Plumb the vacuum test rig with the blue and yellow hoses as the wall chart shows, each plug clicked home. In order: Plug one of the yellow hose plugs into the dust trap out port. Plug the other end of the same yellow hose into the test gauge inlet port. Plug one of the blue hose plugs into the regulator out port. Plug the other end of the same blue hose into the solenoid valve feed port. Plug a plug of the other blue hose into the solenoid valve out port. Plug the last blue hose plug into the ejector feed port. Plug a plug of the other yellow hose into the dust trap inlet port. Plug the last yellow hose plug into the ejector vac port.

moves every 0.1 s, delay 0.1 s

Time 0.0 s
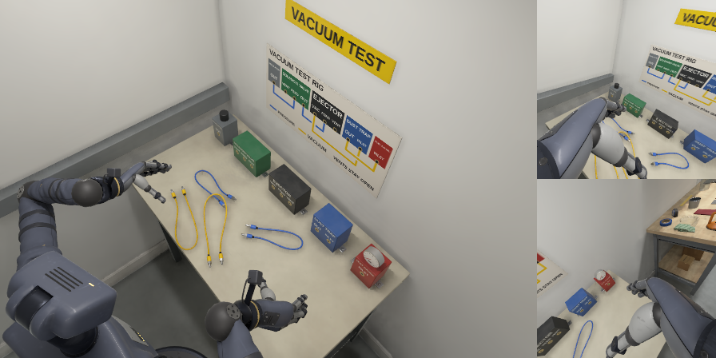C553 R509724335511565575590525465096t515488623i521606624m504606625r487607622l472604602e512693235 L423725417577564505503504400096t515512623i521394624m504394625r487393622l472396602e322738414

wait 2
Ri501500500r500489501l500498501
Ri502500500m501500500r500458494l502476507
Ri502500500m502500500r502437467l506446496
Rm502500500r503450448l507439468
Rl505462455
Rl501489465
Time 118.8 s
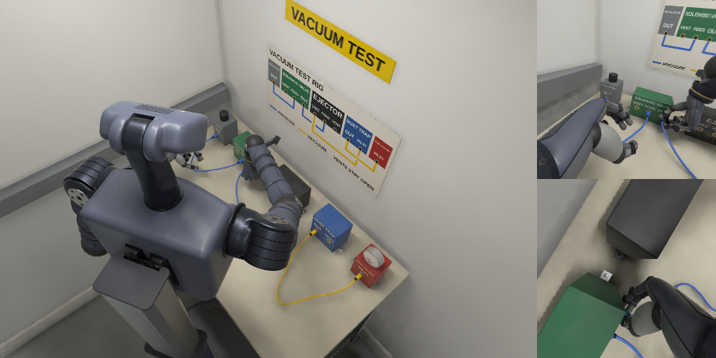C553 R481799491459569559534572439007t511536624i523559626m505558625r490542556l478542551e516740404 L433780483574567492478513403027t515474624i523433625m506433625r490460566l478461560e369761388

hold
hold
R504499503
R501499500500500500500
R499499499
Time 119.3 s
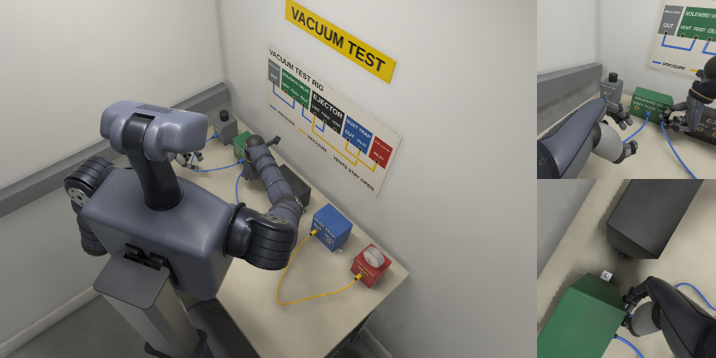C553 R481799491459569560533572439007t512536624i523558626m505558625r490542556l478542551e516740403 L433780483574567492478513403027t515474624i523433625m506433625r490460566l478461560e369761388

R498499498
R498499498
hold
L499499499
R498499499
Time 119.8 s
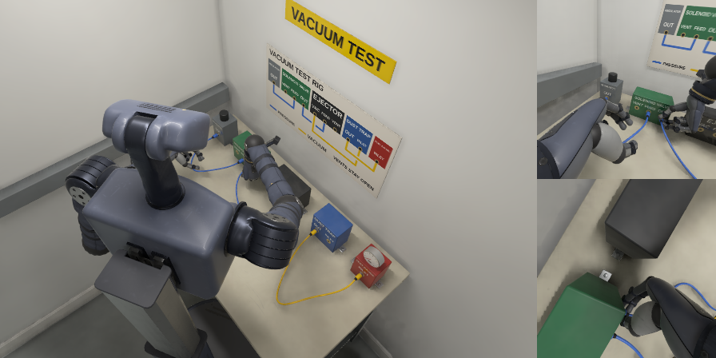C553 R481799491459569559533572439007t513536624i524558626m506558625r490542556l478542551e516741403 L433780484574567492478513403027t515474624i523433625m506433625r490460566l478461560e370761388

Rr500501500
Rt504517494i498491497m500494497r500500502l500499501
R499499499t503502498i500501498m500503499r500499503l501498505 L500500500
Rt502492500i500508499m501509500r500498508l501497506
Rt502490500i500508499m500509500r500499505l501498506
Rt501490501i500507500m500507501l500499504
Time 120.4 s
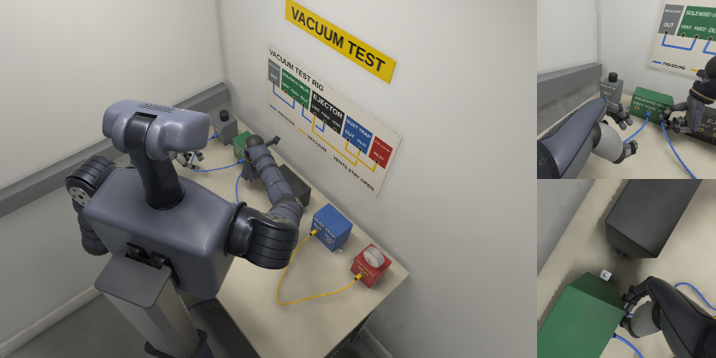C553 R481799491459569559533572439010t514535624i524560625m506560625r490542559l478540554e516741403 L433780484574567492478513403027t515474624i523433625m506433625r490460566l478461560e369761388

Rt500496500i500503500m500502500r500500502
Rr500500502l500500502
Rr500500502
hold
R501499499r500499501
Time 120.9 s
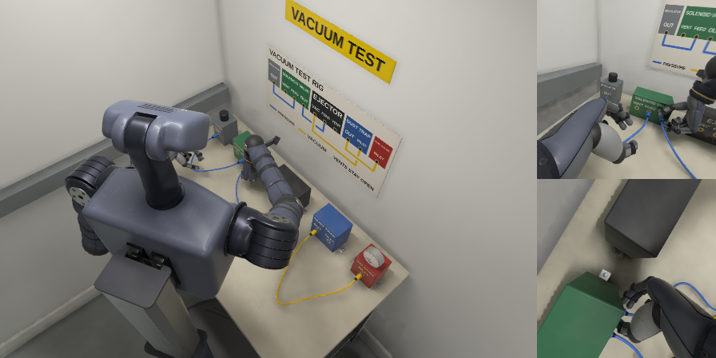C553 R480798491458569559533572439026t515526624i524568625m506567625r490541565l478539560e516741403 L433780484574567492478513403027t515474624i523433625m506433625r490460566l478461560e369761388

R503493493
R503486487
R499481482499497500500
R493478478499493500500
R485477475500490499500
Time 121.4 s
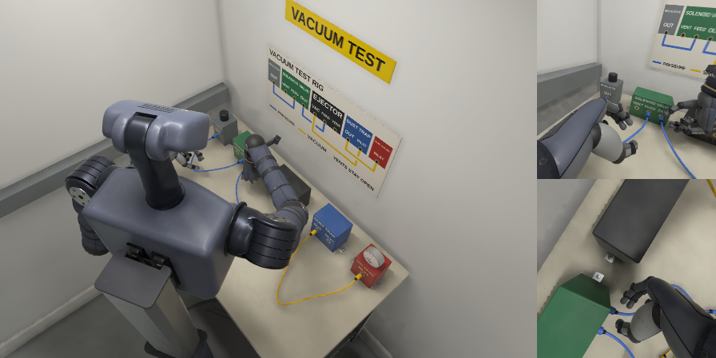C553 R481792484457569557535572440026t515526624i524568625m506567625r490540566l478539560e520743400 L433780483574567492478513403027t515474624i523433625m506433625r490460566l478461560e369761388

R478478475500488499500
R475480477500487500500
R477483480500488501500
R486490488500493501500
R495496496
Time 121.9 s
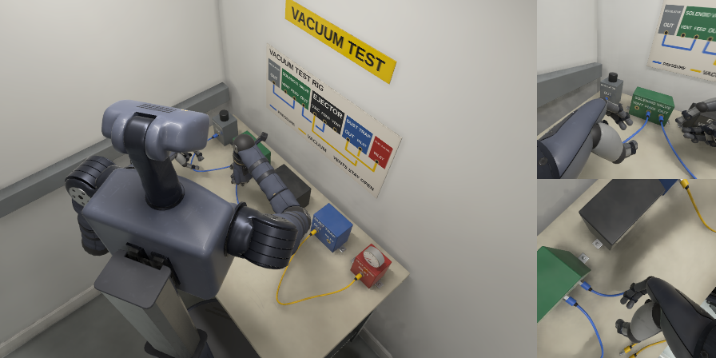C553 R469781472446569548547572449026t515526624i524568625m506567625r490540566l478539560e522745396 L433780483574567492478513403027t515474624i523433625m506433625r490460566l478461560e369761388

hold
hold
hold
R499500500500499500500
R498500499500497502500
R496501497501496504500
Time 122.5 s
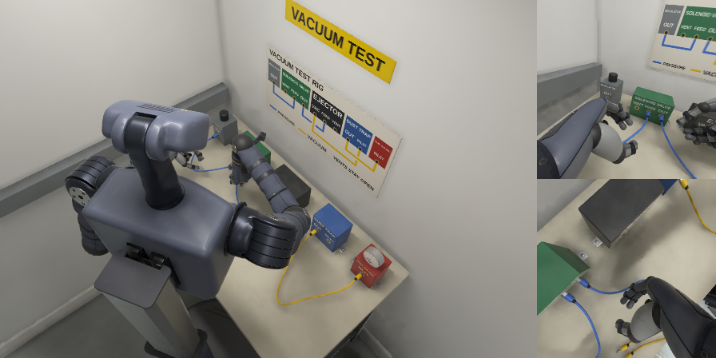C553 R468781472445569547547572449026t515526624i524568625m506567625r490540566l478539560e522745396 L433780483574567492478513403027t515474624i523433625m506433625r490460566l478461560e369761388

R495502495502494506500
R493502494502491508500e499509489
R492501493503489509500e496511486
R491500492505488510500e497512483
R492499491507488512500e498513480
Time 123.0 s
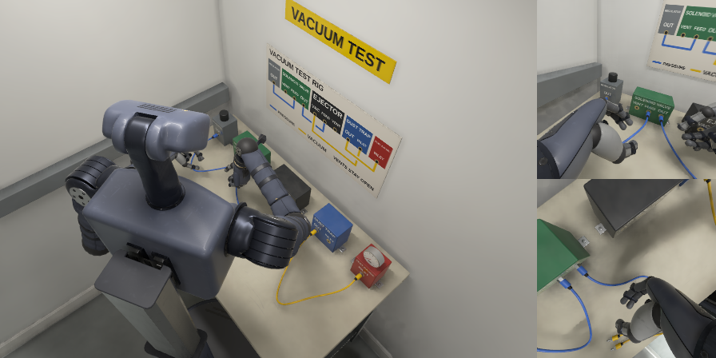C553 R464781469431560541545579458026t515526624i524568625m506567625r490540566l478539560e521749391 L433780483574567492478513403027t515474624i523433625m506433625r490460566l478461560e369761388

R493498490509487513500e497515476
R496497490512486513500e496515474
R499497489514486513500e496515471
R502496488516487513500e496514468
R507496488519489511500e496514465
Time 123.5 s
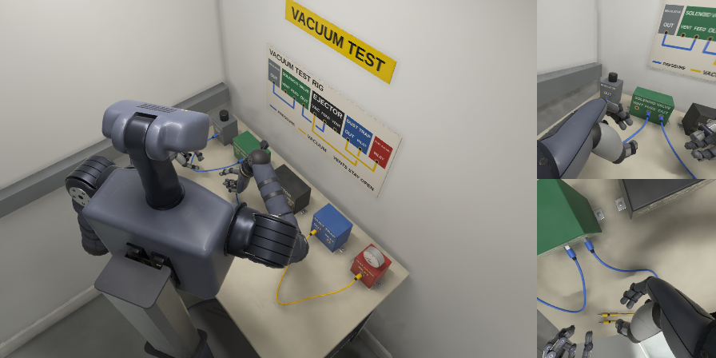C553 R461779463411535529532594485026t515526624i524568625m506567625r490540566l478539560e520757378 L433780483574567492478513403027t515474624i523433625m506433625r490460566l478461560e369761388

R512496487521490510500e495513463
R517496485523492508500e494511461
R522497484525494504500e494509459
R526498482526495501500e494507458
R530500480527497498500e493505458
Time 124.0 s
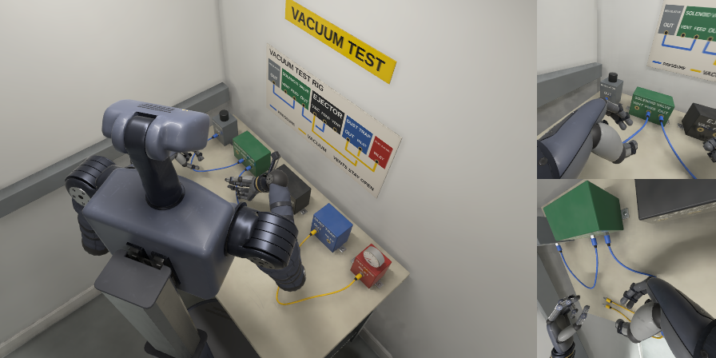C553 R468776455403510522516595528026t515526624i524568625m506567625r490540566l478539560e517763358 L433780484574567492478513403027t515474624i523433625m506433625r490460566l478461560e369761388

R533501478527498495500e493503457
R536502476526500491500e493500458
R538503475524501488500e493497458
R538504473523501485500e493495459
R538504472521502483500e493493461
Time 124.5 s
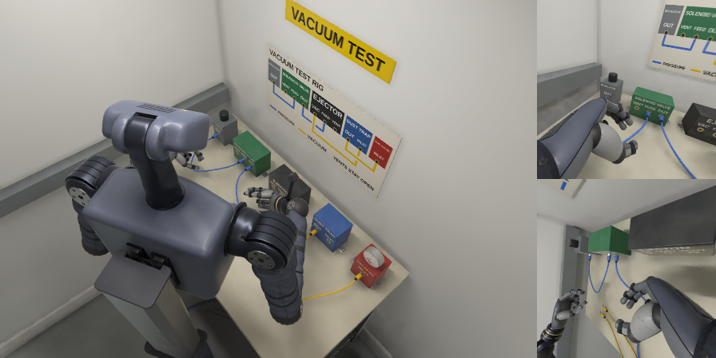C553 R486777443404512524525568569026t515526624i524568625m506567625r490540566l478539560e513764335 L433780483574567492478513403027t515474624i523433625m506433625r490460566l478461560e369761388

R537504471519502481500e494491462
R536504471517502479500e494490464
R535503471515501478500e494489467
R533502472512501479500e495488470
R530500474510501479500e496488473
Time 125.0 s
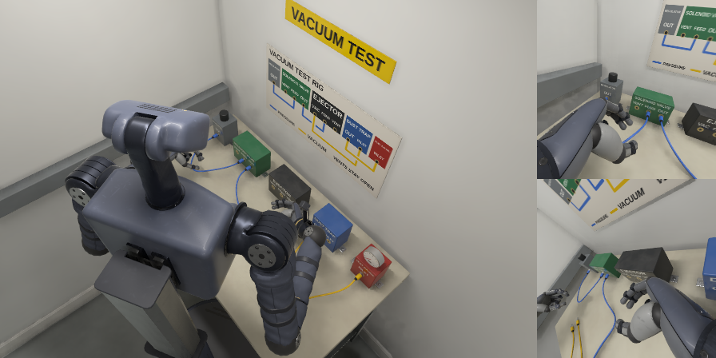C553 R507780428414537534545528585026t515526624i524568625m506567625r490540566l478539560e510759315 L433780483574567492478513403027t515474624i523433625m506433625r490460566l478461560e369761388

R527500476509501480500e497488476
R524499478507500482500e497489479
R521499481505500484500e497490483
R517499484504500486500e498491486
R513498487503500489500e499492488
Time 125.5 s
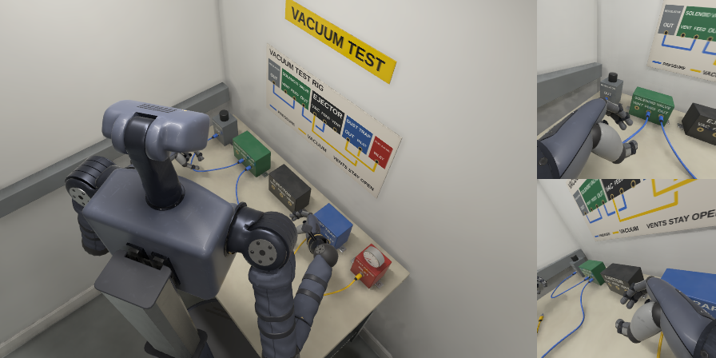C553 R522780415432559542551497586026t515526624i524568625m506567625r490540566l478539560e508752302 L433780483574567492478513403027t515474624i523433625m506433625r490460566l478461560e369761388

R510498491502500492500e499495492
R506500494501500494500
R503500497
hold
hold
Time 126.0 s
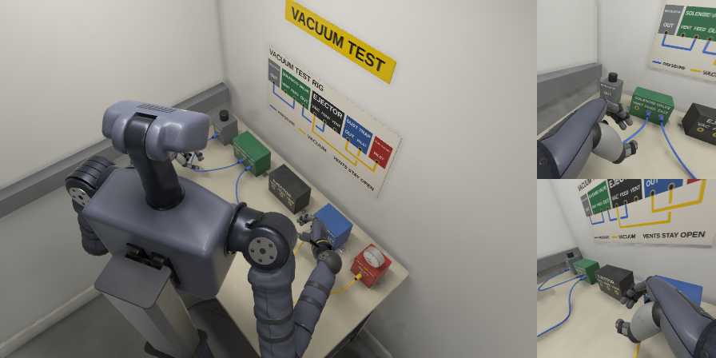C553 R527780411441567544550487586026t515526624i524568625m506567625r490540566l478539560e508750298 L433780483574567492478513403027t515474624i523433625m506433625r490460566l478461560e369761388

hold
L504501496500503501500e503501501
L513503486502511505500e501500503
L523506473504522509500e498499507
L530510459506532512500e495498511
L531512445509541513500e494497513
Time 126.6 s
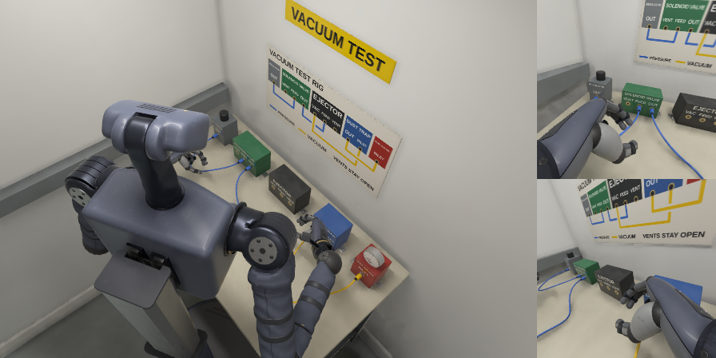C553 R527780411440567544550487586026t515526624i524568625m506567625r490540566l478539560e508750298 L438781477567572482461514409027t515474624i523433625m506433625r490460566l478461560e370761390

L525514434511549513500e493496515
L515514428511555512500e492495517
L503513428511557509500e492494518
L492511432509556506500e492494516
L484508442506552503500e494495514
